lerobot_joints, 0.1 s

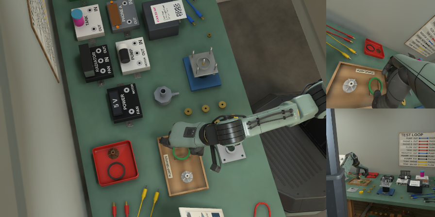R joints 11 5 105 -23 -81 37, 575 -158 55, 0 0 -100, 64 -77 0, 34, tips 20 19 135, 21 93 136, 8 52 90, -13 48 80. Torso joints 689. Base. Camera 881 160 1591, -20 -29 -94, -83 56 1
{"j1.pos": 10.8, "j2.pos": 5.4, "j3.pos": 105.0, "j4.pos": -22.8, "j5.pos": -81.1, "j6.pos": 37.0, "grip.pos": 30, "thumb_x.pos": 20.2, "thumb_y.pos": 19.2, "thumb_z.pos": 134.9, "index_x.pos": 20.7, "index_y.pos": 93.2, "index_z.pos": 136.0, "middle_x.pos": 8.0, "middle_y.pos": 52.2, "middle_z.pos": 89.5, "ring_x.pos": -13.1, "ring_y.pos": 48.3, "ring_z.pos": 79.9, "t1.pos": 688.6, "forward.pos": 0.0, "left.pos": 0.0, "turn_left.pos": 0.0}

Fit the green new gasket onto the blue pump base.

{"j1.pos": 11.4, "j2.pos": 4.6, "j3.pos": 102.7, "j4.pos": -22.7, "j5.pos": -77.9, "j6.pos": 37.6, "grip.pos": 30, "thumb_x.pos": 20.0, "thumb_y.pos": 19.9, "thumb_z.pos": 134.3, "index_x.pos": 20.7, "index_y.pos": 93.2, "index_z.pos": 136.1, "middle_x.pos": 8.0, "middle_y.pos": 52.0, "middle_z.pos": 88.7, "ring_x.pos": -12.9, "ring_y.pos": 48.3, "ring_z.pos": 79.3, "t1.pos": 688.5, "forward.pos": 0.0, "left.pos": 0.0, "turn_left.pos": 0.0}
